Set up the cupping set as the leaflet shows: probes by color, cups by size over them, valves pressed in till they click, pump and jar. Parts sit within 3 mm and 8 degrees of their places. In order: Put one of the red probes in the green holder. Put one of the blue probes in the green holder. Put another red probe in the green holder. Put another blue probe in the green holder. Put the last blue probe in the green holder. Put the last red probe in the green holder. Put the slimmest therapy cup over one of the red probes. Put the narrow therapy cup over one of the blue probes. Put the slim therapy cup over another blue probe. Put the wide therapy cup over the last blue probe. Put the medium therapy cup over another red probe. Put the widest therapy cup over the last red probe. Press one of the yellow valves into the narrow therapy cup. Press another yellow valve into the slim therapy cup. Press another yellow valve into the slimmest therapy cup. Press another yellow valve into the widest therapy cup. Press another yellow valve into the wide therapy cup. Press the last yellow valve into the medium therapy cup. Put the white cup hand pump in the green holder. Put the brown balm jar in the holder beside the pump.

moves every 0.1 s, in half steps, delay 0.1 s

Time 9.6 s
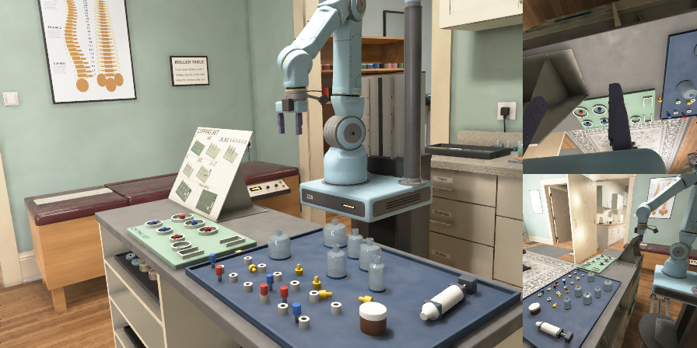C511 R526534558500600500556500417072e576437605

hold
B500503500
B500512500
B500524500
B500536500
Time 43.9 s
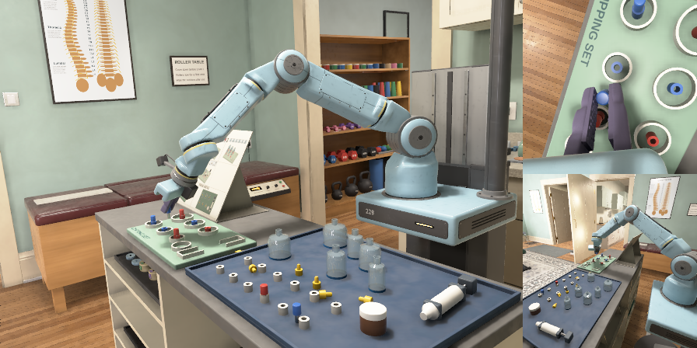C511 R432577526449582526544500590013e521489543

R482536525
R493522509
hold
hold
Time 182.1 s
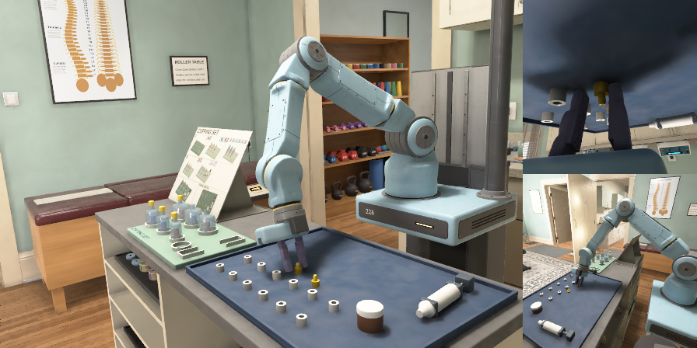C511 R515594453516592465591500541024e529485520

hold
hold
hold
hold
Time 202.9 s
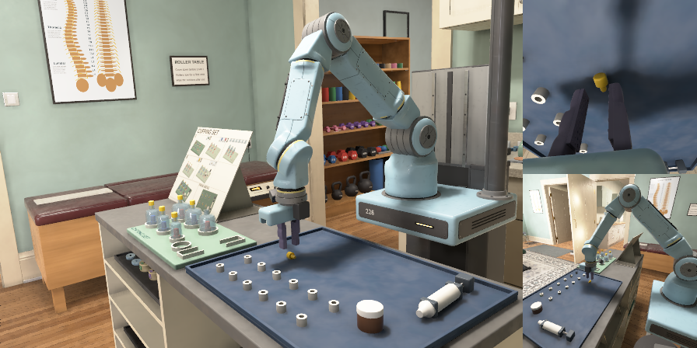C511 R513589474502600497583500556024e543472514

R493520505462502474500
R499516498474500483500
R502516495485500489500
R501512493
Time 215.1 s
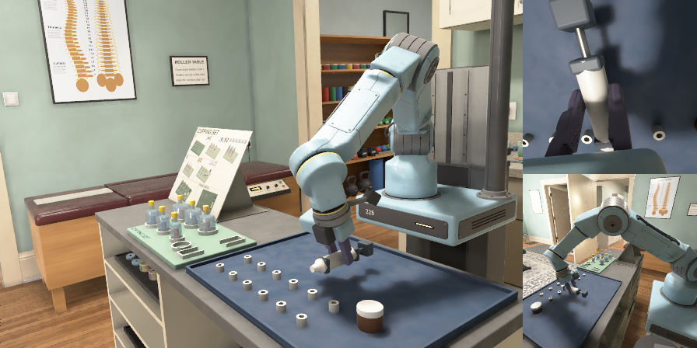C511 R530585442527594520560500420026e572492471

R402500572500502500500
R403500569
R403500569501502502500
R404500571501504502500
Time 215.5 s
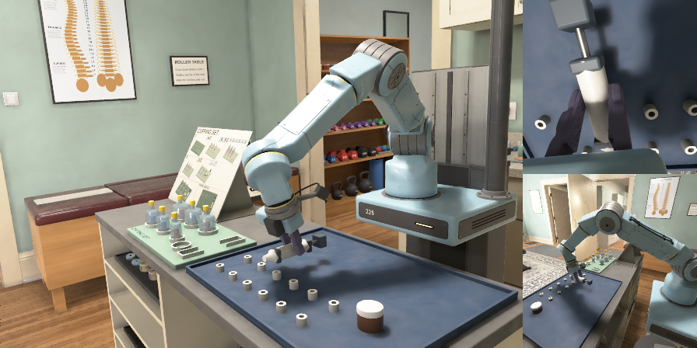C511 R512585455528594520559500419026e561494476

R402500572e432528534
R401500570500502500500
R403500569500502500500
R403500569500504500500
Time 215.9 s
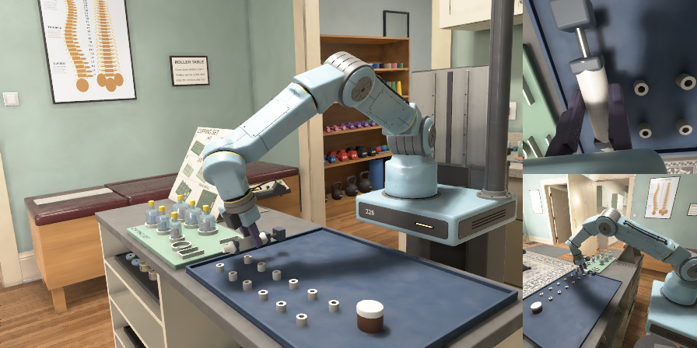C511 R491585471528594520557500418026e546499484

R413500563
R425504556
R447510539
R468514522
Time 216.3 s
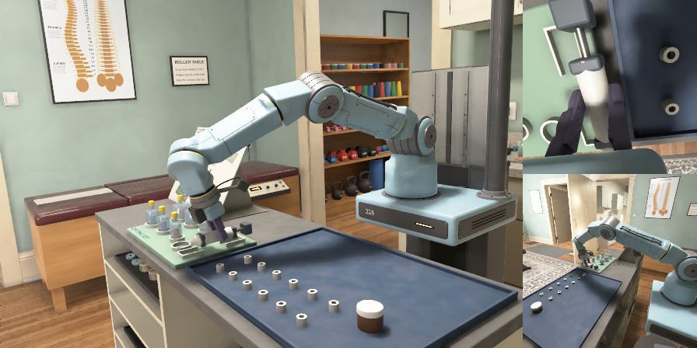C511 R470585486529594519556500417026e530510496

R485510510
R495504504500502500500
hold
hold
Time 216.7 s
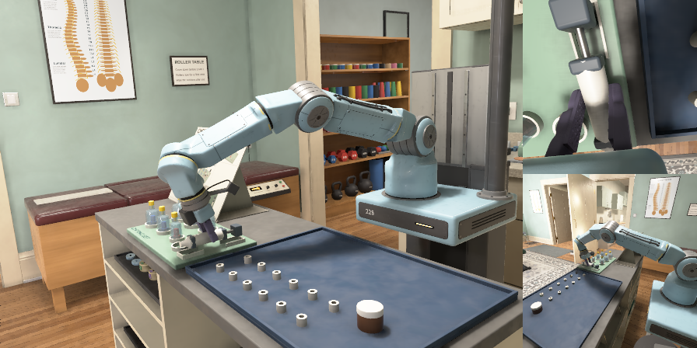C511 R467587488529594519555500417026e528512498

hold
R500500500
hold
R500502500
R499506503
R499510503
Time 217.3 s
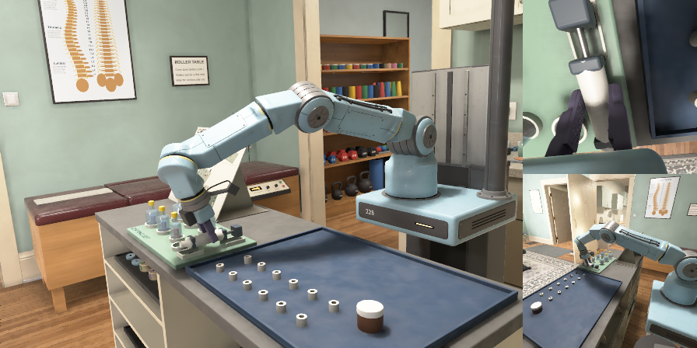C511 R467588488529594519555500417026e528512498

R498510501
R500510500
R500512500
R500512500
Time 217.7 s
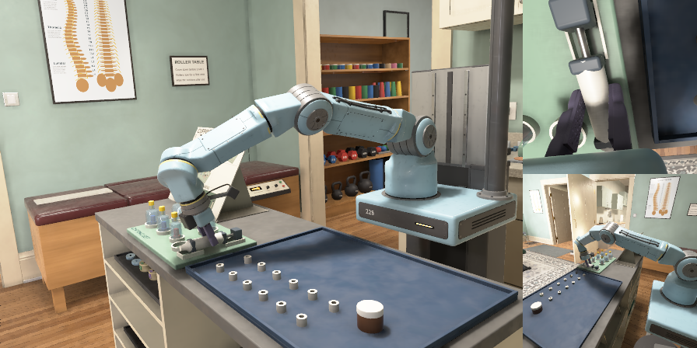C511 R467590488529594519555500417026e527514498

R500510500
hold
hold
R500502500500498500510
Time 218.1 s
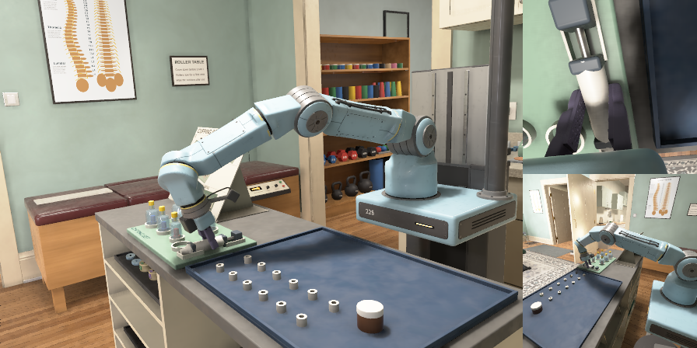C511 R467592488529594519555500417026e527515498

R500502500500498500508
R500500500500500500500
hold
hold
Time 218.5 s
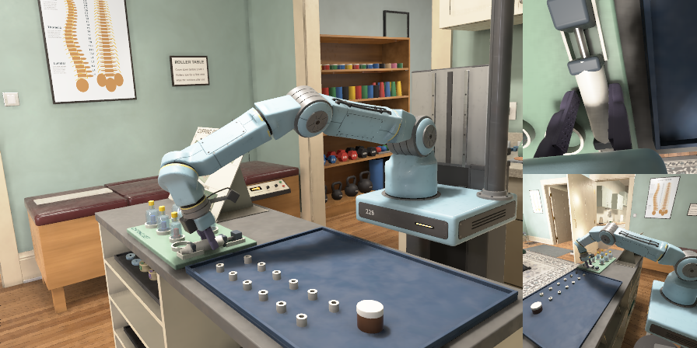C511 R467592488529594519556500417034e527515498

hold
R501496497
R502482495500498500500
R506466493502494499500
R520456481501482497500
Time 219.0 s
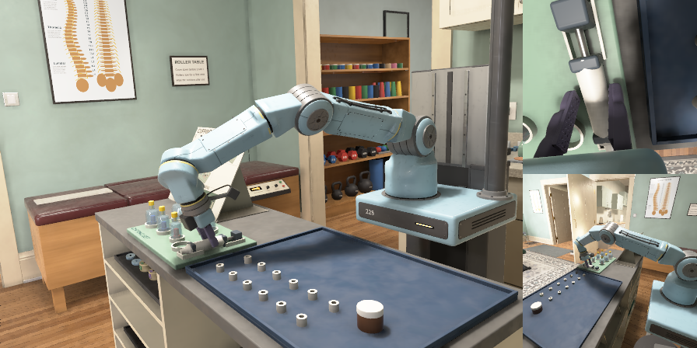C511 R468588488529594520557500418034e528513497

R538452461503468497514e540462465
R557462438505456496500e555464450
R569480425505452496500e562470445
R574492421505450496500e565478442
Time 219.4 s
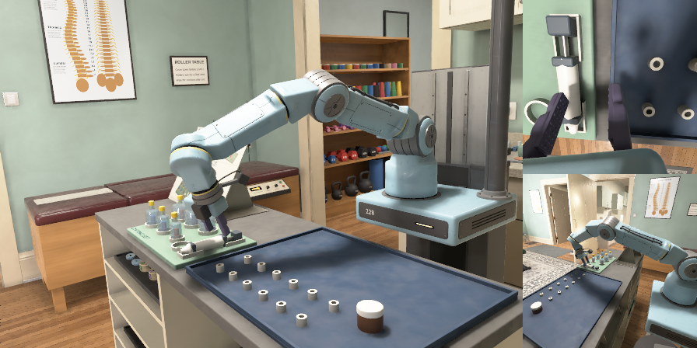C511 R479580475524592530579500438048e539505488

R576498420507450495500
R574500421507450497500
R574500421506450498500
R573500419506450498500
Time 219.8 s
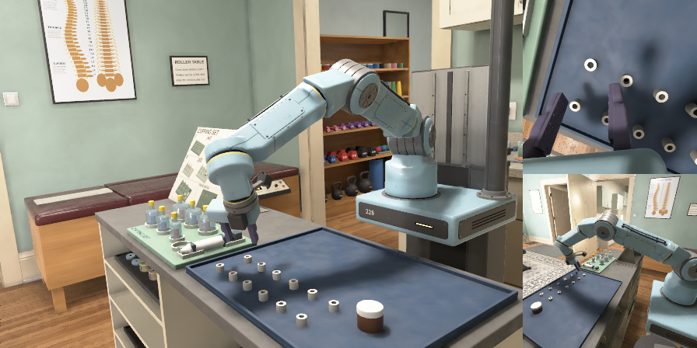C511 R495580458512590541596500472048e553502477

R571500420506450500500
R571500420506450500500
R574500421506450500500
R571502420507450501500
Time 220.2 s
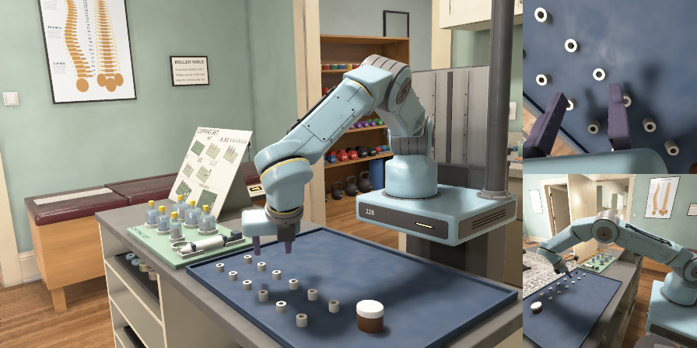C511 R511580440495588547600500510048e567502468

R570500418507450501500
R569500418507450501500e566520467
R571500420505450502500
R571500420506450504500
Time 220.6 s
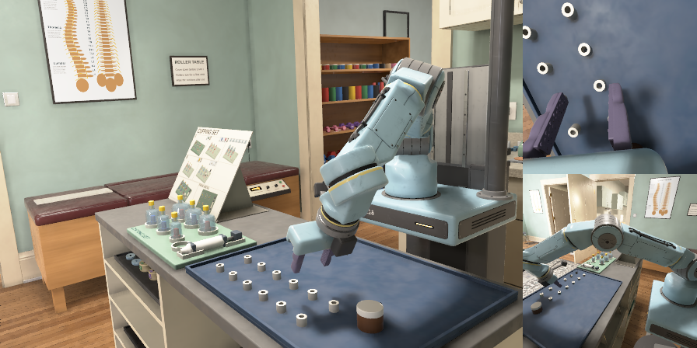C511 R526580422476585546589500546048e581505461

R569500418506450504500
R564502423504454505500
R556500434501460504500
R544500448503468503500
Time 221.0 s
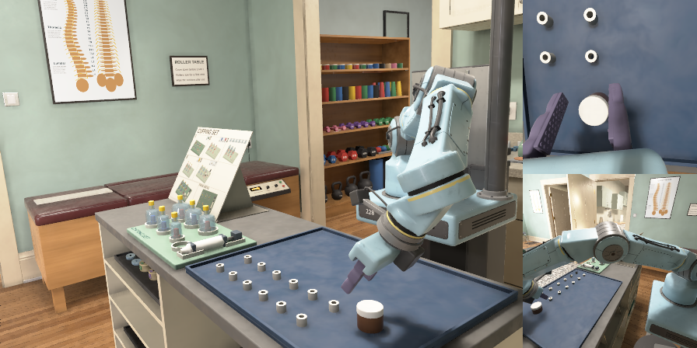C511 R538580407460583539570500571048e590509458

R532500461503476503500
R517500478501486502500
R506500493
hold
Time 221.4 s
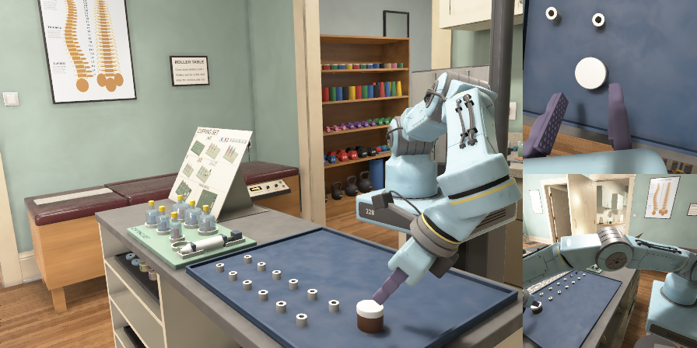C511 R544580400453582534558500581048e596512456

R500500500
hold
R496508501
R489520504
R482532509
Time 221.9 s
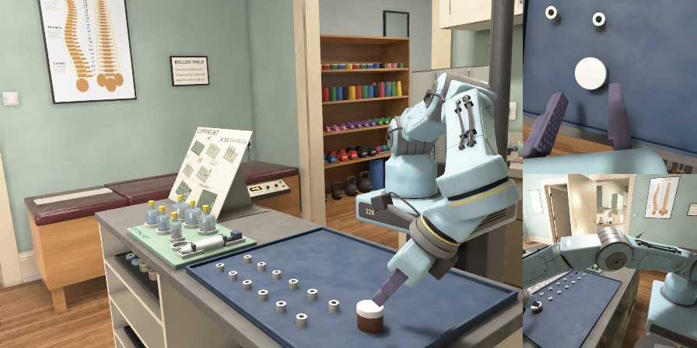C511 R543582401453582534558500581048e595513456

R477540512
R479538513
R483530511
R490518506
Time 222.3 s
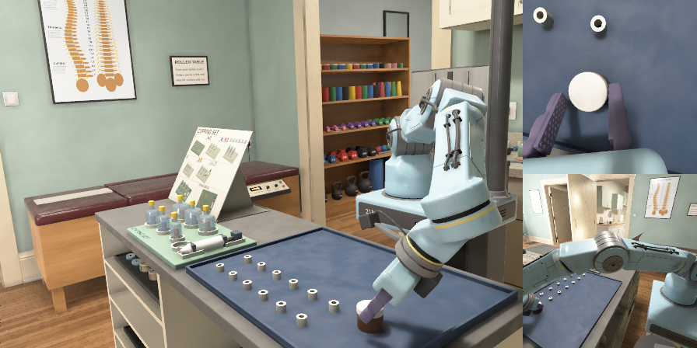C511 R539589403453582534559500581048e593515455

R494510500500500500486
R496504500
hold
R500498500
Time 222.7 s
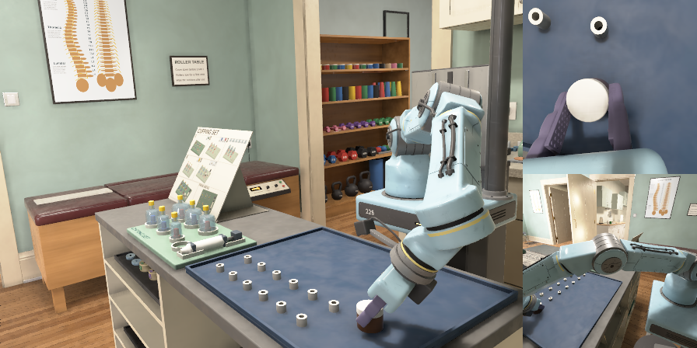C511 R538591403453582534559500581039e592517455

hold
R497486503500500500493
R489470511500500500504
R474452528
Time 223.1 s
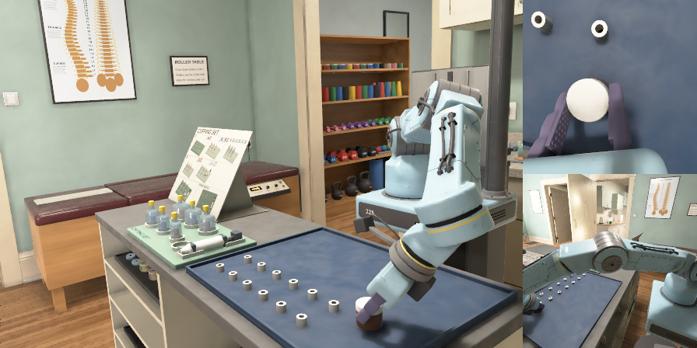C511 R537589404453582534559500581039e592516455

R458442545
R443444562
R432454573
R426472579e473440535
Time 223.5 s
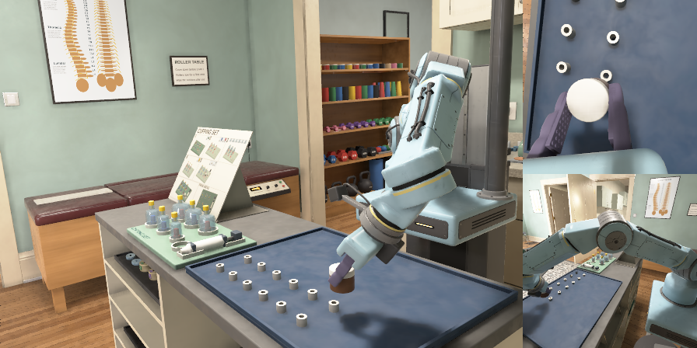C511 R527577415453582534559500581039e589502460

R423486583e470454532
R421496583e463464530
R421498583e458468530
R423500583e456474531
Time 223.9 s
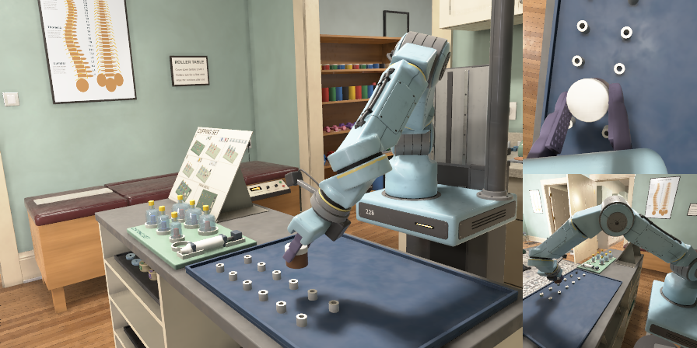C511 R510575433453582534559500581039e582491467

R421500583e454478531
R421500583e454482531
R423498583e453486532
R421500583e450488535
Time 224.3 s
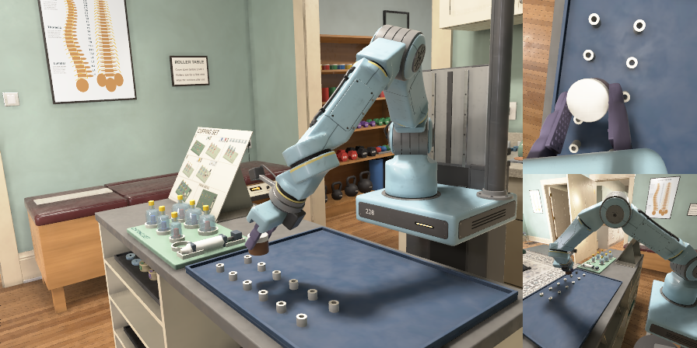C511 R494575451454582534559500581039e572486474

R421500583e448492536
R421500582e448496536
R421498583e447498539
R420498584e446500541
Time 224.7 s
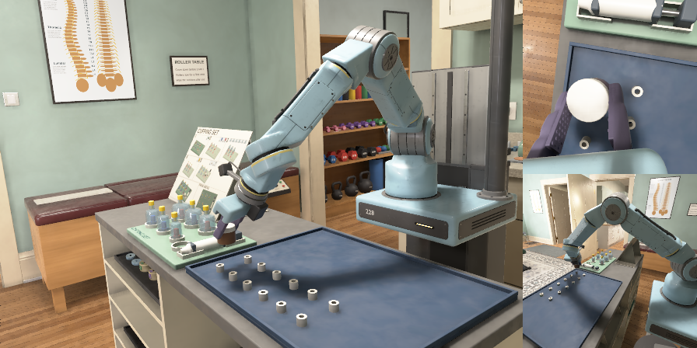C511 R477575469454582534559499581039e561485482

R421500583e444502544
R423504581e444508542
R424506580498500501500e443512545
R430518573e447522539
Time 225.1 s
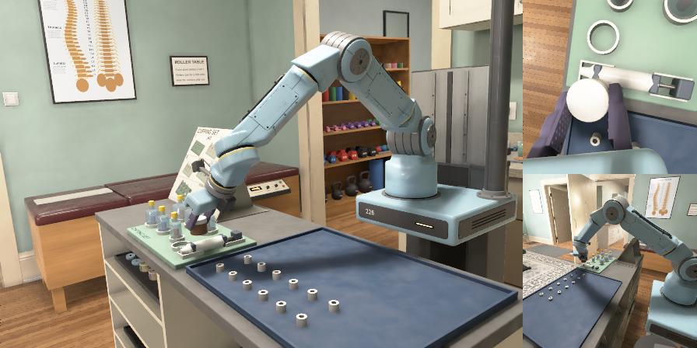C511 R460575487454582534559500581039e548486491

R443532562
R463538541
R479534522
R490524508
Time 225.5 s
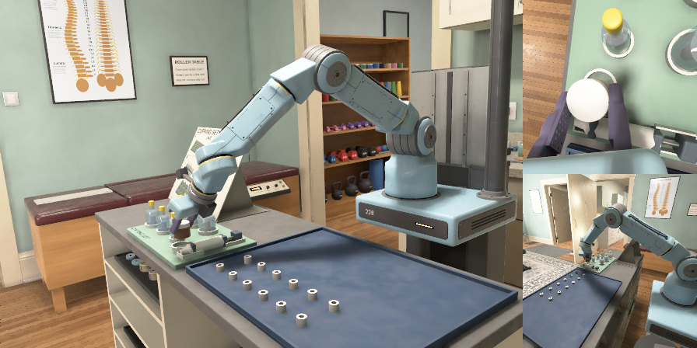C511 R449583499454582534559500581039e537493498

hold
R500502500
hold
hold
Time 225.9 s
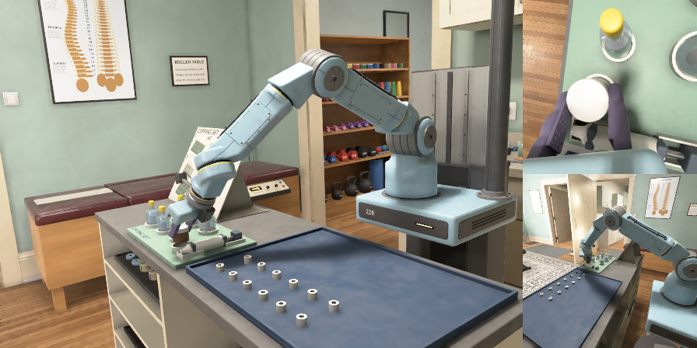C511 R448584500453582534559500581039e537494498

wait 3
R500502500
R498506501
R498510501
R500512500
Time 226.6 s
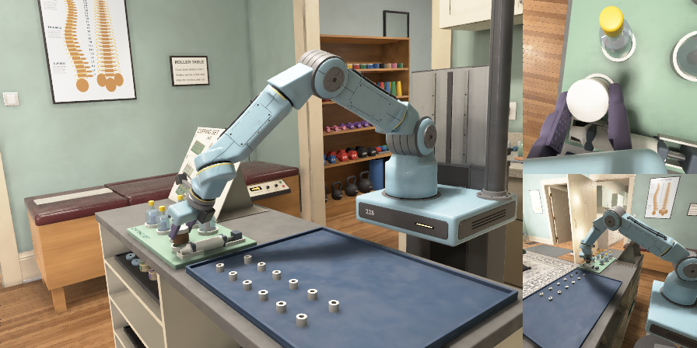C511 R448585500453582534559500581039e536494498

R499512498
R499510498
R500510500
R500510500
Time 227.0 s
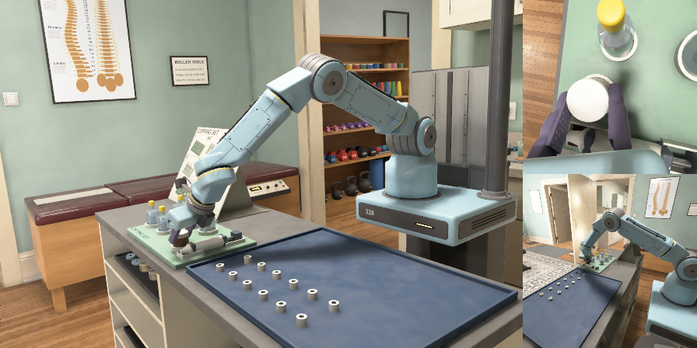C511 R448588500453582534559500581039e536496497

hold
hold
hold
R501500502500500500510
R500500500500500500509
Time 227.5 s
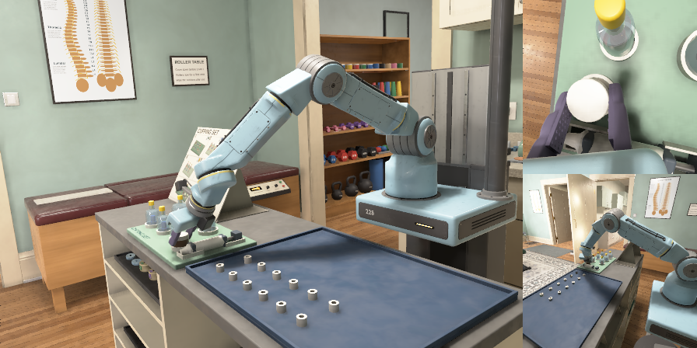C511 R448589500453582534559500581039e535497497

R500500500
hold
hold
R501496502
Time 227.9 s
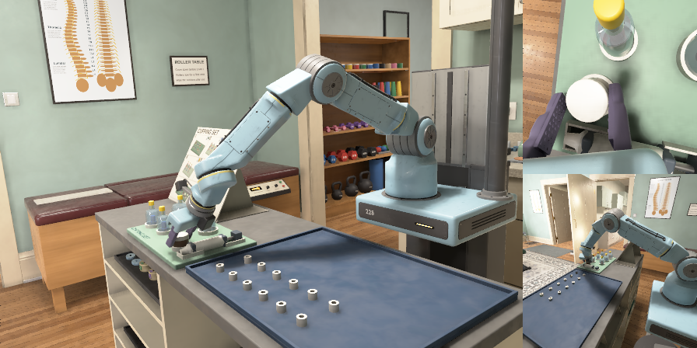C511 R448589500453582534559500581048e535497497

R504488505
R504476505
R509460505
R520444513
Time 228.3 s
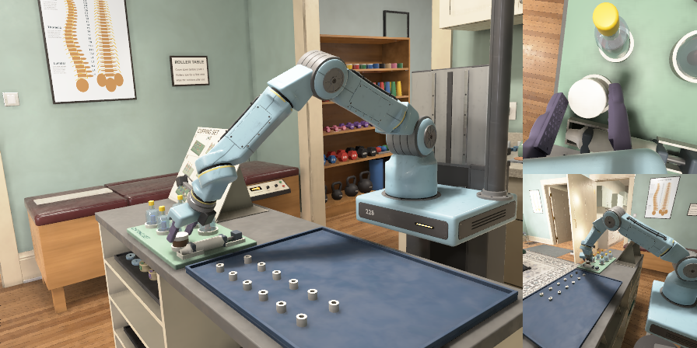C511 R449585500453582533559500581048e536494498

R532428521500500500524
R539418527
R542416530
R545416531
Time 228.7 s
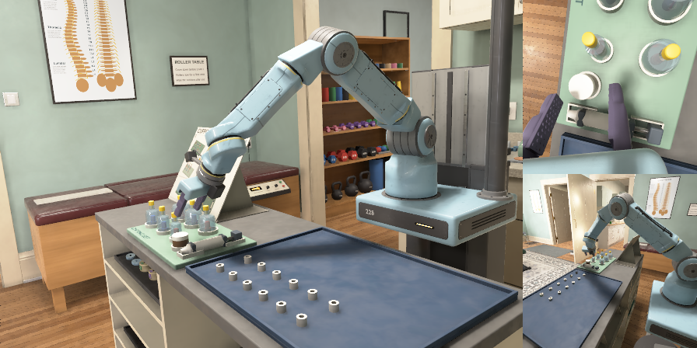C511 R456569505453582533558500581060e543481502

R542422528
R536430524
R530446520
R521460515
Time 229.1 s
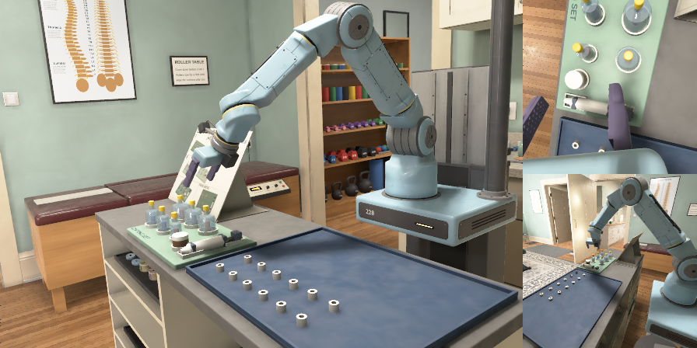C511 R465552511453582533558500581072e556464510

R515472509
hold
R501498502
hold
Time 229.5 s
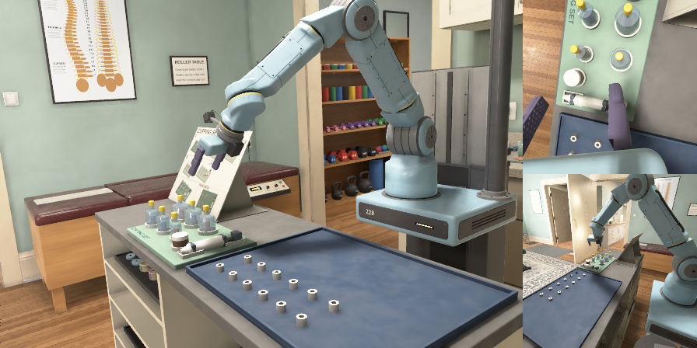C511 R467548513453582534559500581072e558462512

R500500500
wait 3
R501498497
hold
R500500500
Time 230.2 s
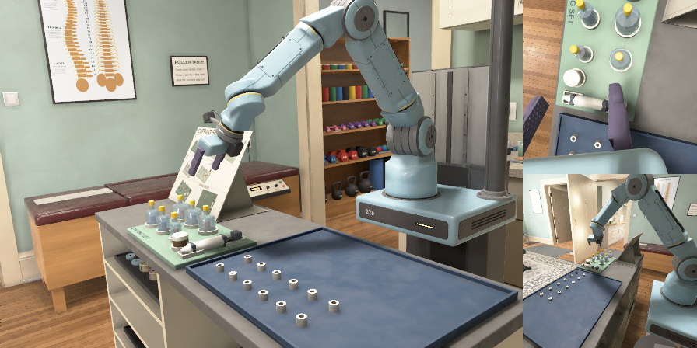C511 R467548512453582534559500581072e558461511

hold
hold
hold
hold
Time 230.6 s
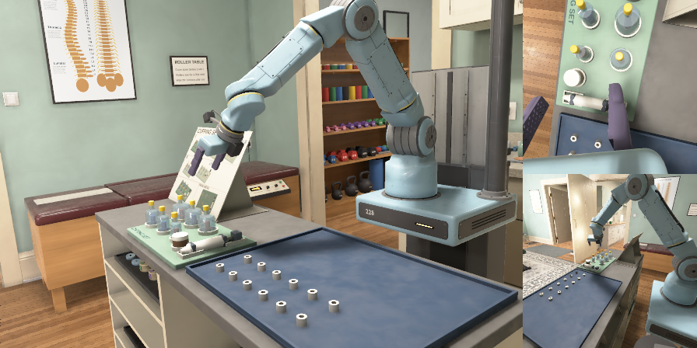C511 R467548513453582534559500581072e558462512

hold
hold
hold
hold
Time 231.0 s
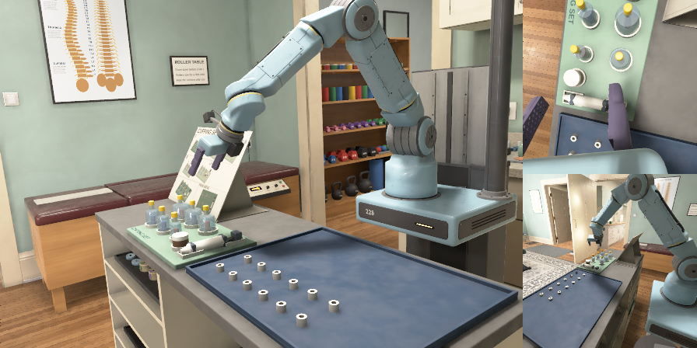C511 R467548513453582534559500581072e558462512

hold
hold
hold
hold
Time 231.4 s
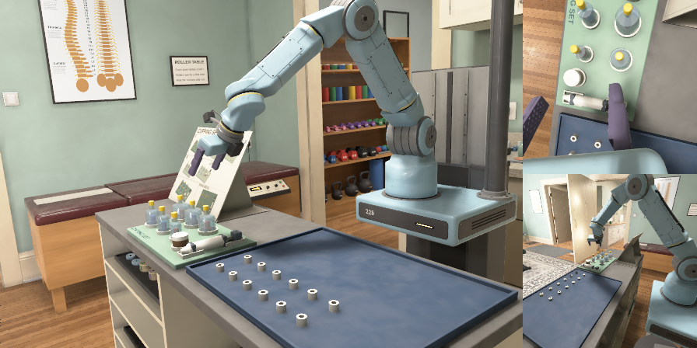C511 R467548513453582534559500581072e558462512

done
